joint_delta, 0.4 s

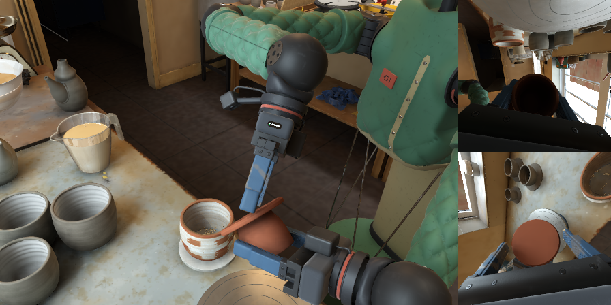R joints 100 1 -81 83 -110 72 125, 808 357 252, 50 40 -77, -45 -64 -63, 110. L joints 39 19 20 104 -97 92 128, 817 389 205, 52 -84 -13, 83 47 30, 67. Torso joints 571. Base. Camera 1007 713 629, -33 -74 -58, -91 40 1

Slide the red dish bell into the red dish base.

R492493494486492490495500 L500499500501500499500490 B500500500
